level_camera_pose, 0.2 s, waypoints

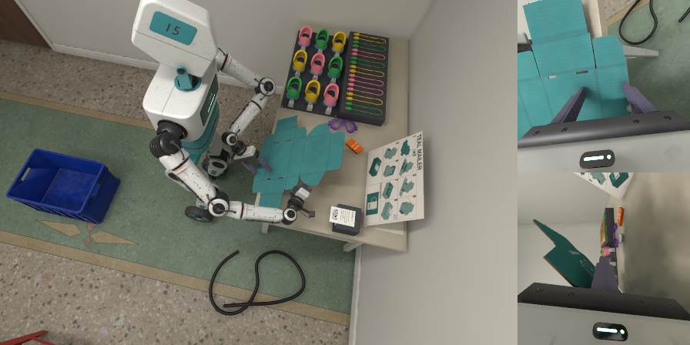R 282 1235 568, 49 12 86, -22 98 -1, 0. L 49 1360 631, 61 73 -29, -73 67 16, 87. Base. Camera 2159, 2 91 42, 100 -2 0
R571809392549512586478598499000 L512840408561573471427567516087 B500500500

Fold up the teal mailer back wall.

L513841408550581470420557518088
